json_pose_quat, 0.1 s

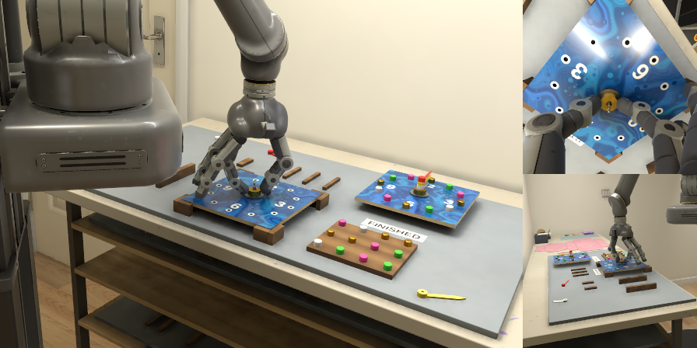R 350 260 64, 0 1 -100, -100 9 0, 20, tips 0 -24 176, 30 105 171, 0 20 178, -30 106 171. Base. Camera 70 -727 487, 27 89 -36, 96 -26 6
{"arm": {"position": [0.350, 0.260, 0.064], "rotation": [0.003, -0.676, 0.737, 0.001], "gripper": 0.020, "thumb": [0.000, -0.024, 0.176], "index": [0.030, 0.105, 0.171], "middle": [0.000, 0.020, 0.178], "ring": [-0.030, 0.106, 0.171]}, "base": [0.000, 0.000, 0.000]}

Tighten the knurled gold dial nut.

{"arm": {"position": [0.350, 0.259, 0.064], "rotation": [0.002, -0.678, 0.735, 0.001], "gripper": 0.005, "thumb": [0.000, -0.019, 0.174], "index": [0.030, 0.106, 0.171], "middle": [0.000, 0.015, 0.176]}}
